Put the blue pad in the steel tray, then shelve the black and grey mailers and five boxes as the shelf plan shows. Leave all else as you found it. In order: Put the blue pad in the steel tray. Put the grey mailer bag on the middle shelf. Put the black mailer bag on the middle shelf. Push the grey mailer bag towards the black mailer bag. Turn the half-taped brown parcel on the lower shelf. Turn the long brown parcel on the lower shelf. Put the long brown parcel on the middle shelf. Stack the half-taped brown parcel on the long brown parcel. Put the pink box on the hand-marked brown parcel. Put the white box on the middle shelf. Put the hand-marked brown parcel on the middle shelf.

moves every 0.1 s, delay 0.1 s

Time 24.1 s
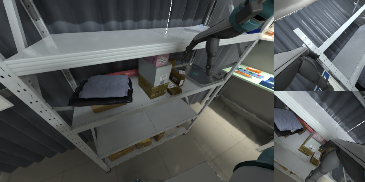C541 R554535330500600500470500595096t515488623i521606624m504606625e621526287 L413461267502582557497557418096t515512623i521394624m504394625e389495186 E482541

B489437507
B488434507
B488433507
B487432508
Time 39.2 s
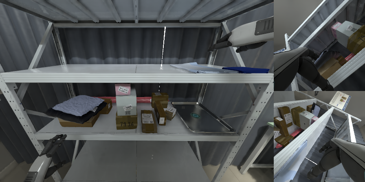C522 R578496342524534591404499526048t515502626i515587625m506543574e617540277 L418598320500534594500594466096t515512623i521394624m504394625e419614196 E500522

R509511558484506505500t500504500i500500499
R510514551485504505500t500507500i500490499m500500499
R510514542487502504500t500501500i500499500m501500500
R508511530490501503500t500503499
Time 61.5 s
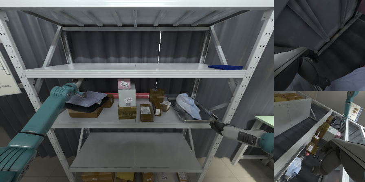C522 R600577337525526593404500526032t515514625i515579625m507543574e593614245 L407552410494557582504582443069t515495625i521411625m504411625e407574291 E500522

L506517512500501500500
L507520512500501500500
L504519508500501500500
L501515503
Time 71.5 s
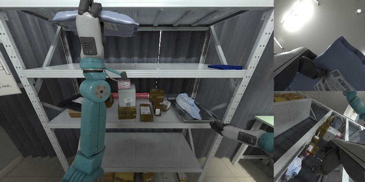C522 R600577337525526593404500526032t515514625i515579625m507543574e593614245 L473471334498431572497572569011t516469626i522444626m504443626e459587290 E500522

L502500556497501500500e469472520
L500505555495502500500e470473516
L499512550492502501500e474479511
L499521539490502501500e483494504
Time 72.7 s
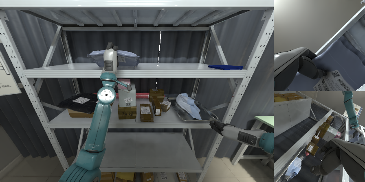C522 R600577337525526593404500526032t515514625i515579625m507543574e593614245 L475497368499466594499594534011t516470626i522444626m504444626e459591287 E500522

L497504494498498498500e503505495
L498506497497498499500e478508503
L500513500492499500500e462509507
L501519500488500500500e458508506
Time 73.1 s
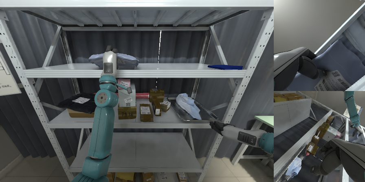C522 R600577337525526593404500526032t515514625i515579625m507543574e593614245 L474500367496470595500596530011t516470626i522444626m504444626e463593284 E500522

L502520497486500500500e461505505
L502519497485500500500e466501505
L501516498487500500500e473498505
L500513498490500500500e481497504
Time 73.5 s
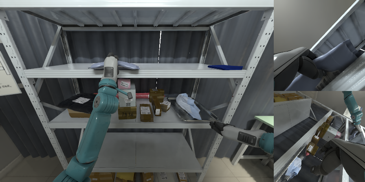C522 R600577337525526593403500526032t515514625i515579625m507543574e593614245 L475509366496489599499599511011t516470626i522444626m504444626e447595287 E500522

L500508499493500500500e489498503
Le495498502
L500500500
hold
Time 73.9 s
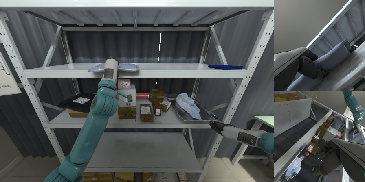C522 R600577337525526593404500526032t515514625i515579625m507543574e593614245 L475513366496500600499600500011t516470626i522444626m504444626e442594288 E500522

hold
L500500500i499502500
Lt499503500i500492502m500492501
Lt499517500i500477501m500477501
Lt499525499i500470500m500474500
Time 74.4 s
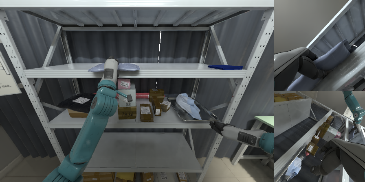C522 R600577337525526593404500526032t515514625i515579625m507543574e593614245 L475513366496500600499600500016t515472626i521440627m504440627e442594288 E500522

Lt500524498i500476498m500475498
Lt500514498i500486498
Lt500505499
hold
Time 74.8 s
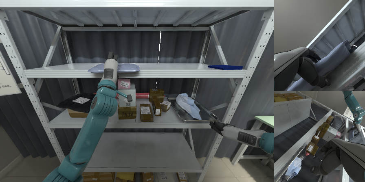C522 R600577337525526593404500526032t515514625i515579625m507543574e593614245 L475513366496500600499600500069t515496624i522412626m504412625e442594288 E500522

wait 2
L500500498
L500500490e492500500
L500501481e484500500
L500501470e478499500
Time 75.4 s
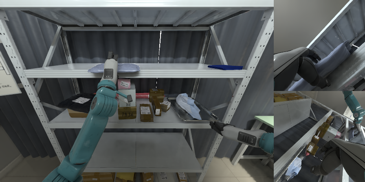C522 R600577337525526593404500526032t515514625i515579625m507543574e593614244 L475513364496500600499600500070t515496624i522411625m504411625e440595288 E500522

L500501464e476497500
L500500466498500499500e479494502
L499499473496498499500e487490506
L497495486492495498500e497482513
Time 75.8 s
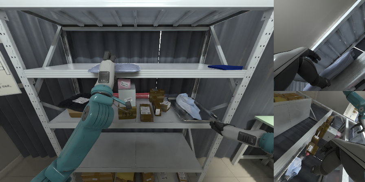C522 R600577337525526593403500526032t515514625i515579625m507543574e593614245 L475513351496500600500600500070t515496624i522411625m504411625e431594288 E500522

L495491499488492497500e505471519
L494488507482489496500e512458525
L492486509478487495500e517449526
L491485510476486494500e525448522
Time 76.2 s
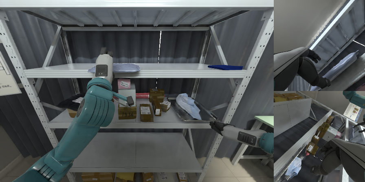C522 R600577337525526593404500526032t515514625i515579625m507543574e593614245 L472511349486517597505598483070t515496624i522411625m504411625e432582295 E500522

L491485510477485494500
L493488509480487495500
L494491509485491496500
L496495516490495498500
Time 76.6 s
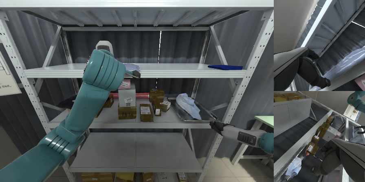C522 R600577337525526593404500526032t515514625i515579625m507543574e593614245 L468506352470548582518588456070t515496624i522411625m504411625e443563302 E500522

L498497524495497499500
L499499531
L500500534e496493501
L500500536t501499500e494492501
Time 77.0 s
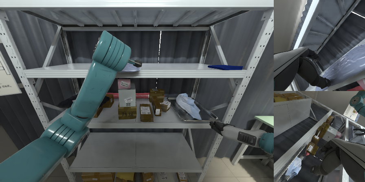C522 R600577337525526593404500526032t515514625i515579625m507543574e593614245 L467505361467557575523582448071t514497624i522411625m504411625e447557303 E500522

L499500537
L500501537e500490501
L501501535t501499500e500488501
L500500529e501488501
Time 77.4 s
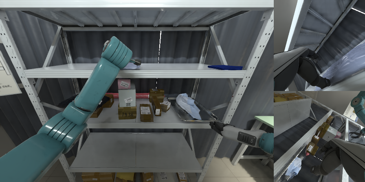C522 R600577337525526593404500526032t515514625i515579625m507543574e593614245 L467505376467557575523582448070t514496624i522411625m504411625e446553303 E500522

L500500520t501499500
L500500506
L500498493
L500496483t502500501
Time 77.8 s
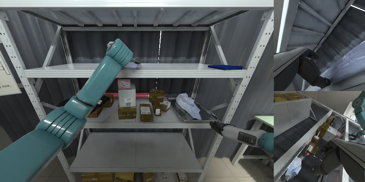C522 R600577337525526593404500526032t515514625i515579625m507543574e593614245 L467505384467556576523583449069t515495624i522411625m504411625e446549303 E500522

L500496479
L500497482t500501500
L499498487
hold
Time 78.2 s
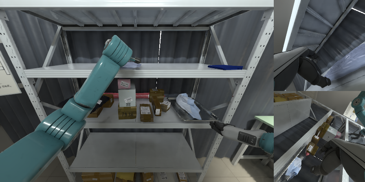C522 R600577337525526593403500526032t515514625i515579625m507543574e593614245 L467503377467556576523583449069t516495625i522411625m504411625e445551303 E500522

L500499498
hold
hold
hold
L494501497503501497500t499494500i500505500m500505500
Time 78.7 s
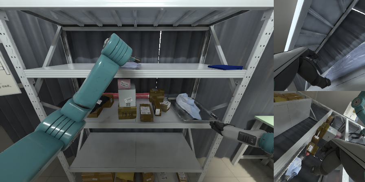C522 R600577337525526593404500526032t515514625i515579625m507543574e593614245 L467503375467556576523583449070t516496624i522411625m504411625e445551303 E500522

L488502493508502493500
L479503489514502488500i500505500m500505500
L472504485519503484500t500495500i500505500m500505500
L466507482522505481500t500496500i500505500m500505500
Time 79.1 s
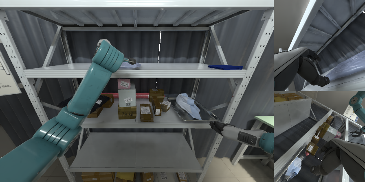C522 R600577337525526593403500526032t515514625i515579625m507543574e593614245 L461503372476548584532586460060t515491624i522416625m504416625e441557303 E500522

L463509480524506479500t501500500i499500500m500501500
L462512479525506478500t501491500i499506500m500503500
L462515478524506478500t500499500i500501500m500502500
L462518478524507478500t500492500i500506500m500503500
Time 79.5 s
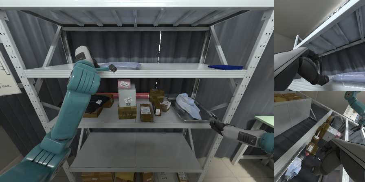C522 R600577337525526593403500526032t515514625i515579625m507543574e593614245 L447506364495521598556582486050t516485624i521421625m504419625e430577297 E500522

L462521478524508478500t499502500i500499500m500501500
L462524478524508478500i500499500
L462527478524508478500t500503500m500499500
L462529477523509479500
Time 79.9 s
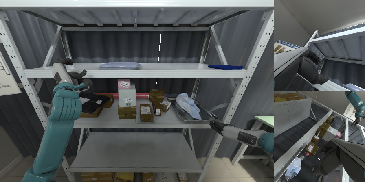C522 R600577337525526593403500526032t515514625i515579625m507543574e594614245 L432514355507486599578562503048t515485624i521422625m504421625e422597283 E500522

L462531477522509480500
L463533478520509481500e505531454
L466533478519509482500e501524457
L468532479517509484500e495517460
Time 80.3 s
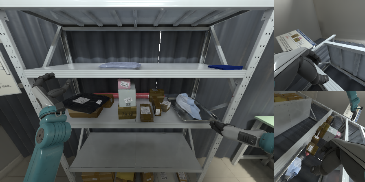C522 R600577337525526593403500526032t515514625i515579625m507543574e593614245 L416525344512455589593537506050t515486624i521421625m504420625e423613264 E500522

L470531480515509486500e500515463
L472529480512509488500
L474529481510508489500e501509468
L476528483508507491500e495506470
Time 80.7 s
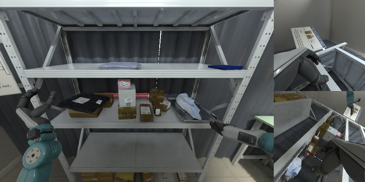C522 R600577337525526593403500526032t515514625i515579625m507543574e593614245 L404537335512437576598518499050t515486624i521421625m504420625e422619248 E500522

L478527485507506494500e492503471
L480528487505504498500e487500471
L481531489504501502500e478495472
L484537494503498510500e466490476
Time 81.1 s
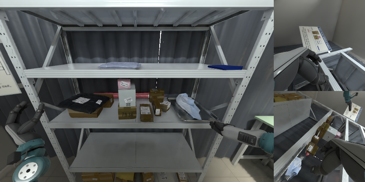C522 R600577337525526593403500526032t515514625i515579625m507543574e593614245 L395549329513430570599513494050t515486624i521421625m504420625e419621235 E500522

L488540500502495518500e460484484
L495540509500491527500e462482499
L501536517498488533500
L505530525495486536500
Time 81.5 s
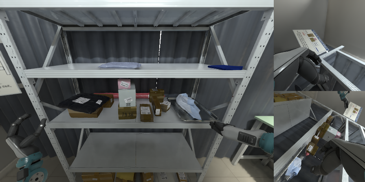C522 R600577337525526593403500526032t515514625i515579625m507543574e593614245 L392565330527435571591542504050t515486624i521421625m504420625e404615229 E500522

L507523530493486536500
L509517534491486535500
L510513536490487534500
L511509537489487533500
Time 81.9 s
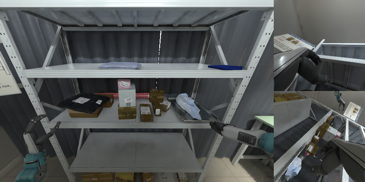C522 R600577337525526593404500526032t515514625i515579625m507543574e593614245 L396575343539460583557581512050t515486624i521421625m504420625e396609238 E500522

L511507537489487532500
L511505535489488529500
L510503530490490525500
L507501522493492518500
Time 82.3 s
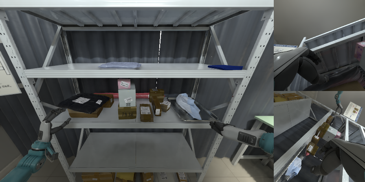C522 R600577337525526593404500526032t515514625i515579625m507543574e593614244 L400580359535490593515599505050t515486624i521421625m504420625e391603246 E500522

L505500514495495511500
L503500507497498505500
L501500502499499502500
hold
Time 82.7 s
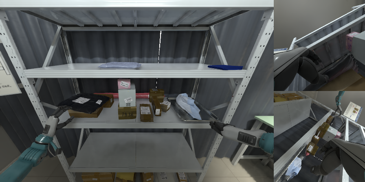C522 R600577337525526593404500526032t515514625i515579625m507543574e593614245 L402580364529500596500600500050t515486624i521421625m504420625e389601249 E500522

hold
hold
L502500509t500503500i500497500m500497500
L504501518
L507500528500501500500
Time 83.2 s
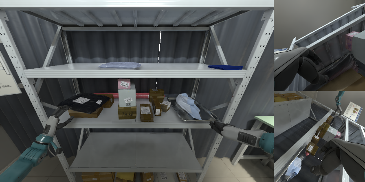C522 R600577337525526593404500526032t515514625i515579625m507543574e593614245 L402580365529500596500600500051t515486624i521421625m504420625e390601250 E500522

L508501533
L507500529
L505500521
L502500510500500499500
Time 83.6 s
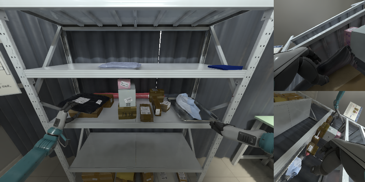C522 R600577337525526593404500526032t515514625i515579625m507543574e593614244 L405581377530500595500600500055t515488624i521418625m504418625e395598263 E500522

hold
L499500500
hold
hold
hold
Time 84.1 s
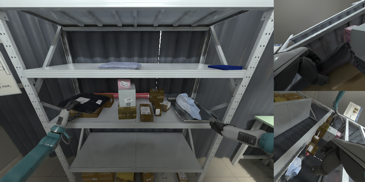C522 R600577337525526593404500526032t515514625i515579625m507543574e593614245 L405580380530500595501600500055t515488624i521418625m504418625e396597266 E500522

Lt500497500i500503500m500503500
Lt500491500i500508500m500508500
Lt500487500i500512500m500512500
Lt500488500i500512500m500512500
Lt500489500i500512500m500512500
Lt500490500i500512500m500512500
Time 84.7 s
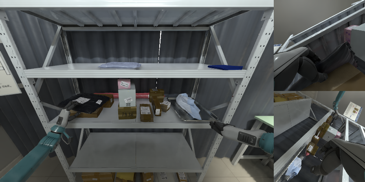C522 R600577337525526593404500526032t515514625i515579625m507543574e593614245 L405580380530500595501600500033t515477625i521429626m504429625e396597266 E500522

Lt500490500i500506500m500510500
Lt500494499i500506499m500506499
Lt501492498i500508498
Lt502477492i499517494m501510496
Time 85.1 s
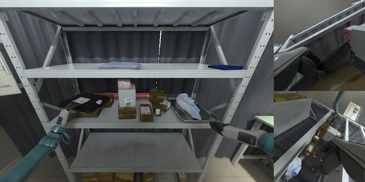C522 R600577337525526593404500526032t515514625i515579625m507543574e593614245 L405580380530500595501600500019t515471625i521437626m504437626e396597266 E500522

Lt504465485i499524490m501514494
Lt504464483i499524489m501515494
Lt504470485m500512495
Lt503475488i495516492m500510496
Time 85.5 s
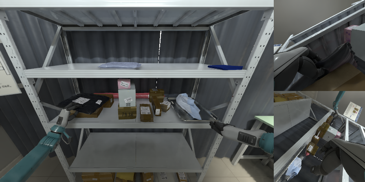C522 R600577337525526593404500526032t515514625i515579625m507543574e593614244 L405580380530500595501600500001t516461622i525447624m505442624e396597266 E500522

L500501499t504478490i499517493m500508497
L500501494t503481492i502515494m500506497
L500500488t501486495i503512496m500505498
L500500482t500491497i502510497m500504499
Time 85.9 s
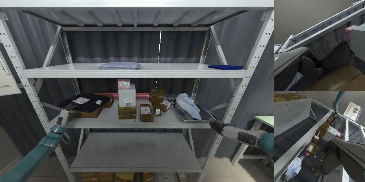C522 R600577337525526593404500526032t515514625i515579625m507543574e593614244 L405580379530500595501600500002t516461622i518444625m504443624e396598265 E500522

L500500479t500494498i500508498m500504499
L499500481t500495499i500507498m500504499
L500500486t500495499i500506498m500504498
L500500493t500495499i500505499m500503499
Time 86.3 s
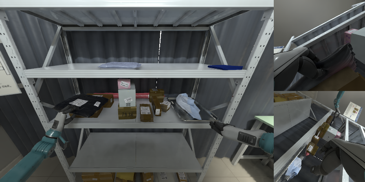C522 R600577337525526593403500526032t515514625i515579625m507543574e593614245 L405580372530500595501600500008t515466624i521444626m504441626e393600257 E500522

Lt500495499i500504499
Li500503499
hold
Lt501494499
hold
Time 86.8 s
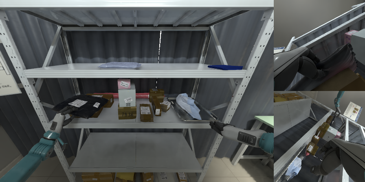C522 R600577337525526593404500526032t515514625i515579625m507543574e593614244 L405580370530500595501600500012t515470625i521443626m504441626e392601255 E500522

Lt500496499i500501500m500501499
Lt500504500i500492501m500492500
Lt500513499i500481500m500485499
Lt500515499i500481499m500485499
Lt500513499i500484498m500486499
Lt500507499i500492499m500492499
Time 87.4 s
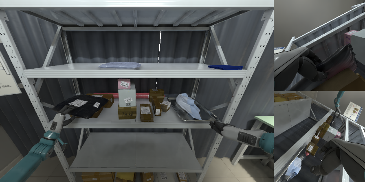C522 R600577337525526593404500526032t515514625i515579625m507543574e593614245 L405580370530500595501600500036t515480625i521428626m504428626e392601255 E500522

Lt500502500i500497500m500496500
hold
hold
hold
L498500503
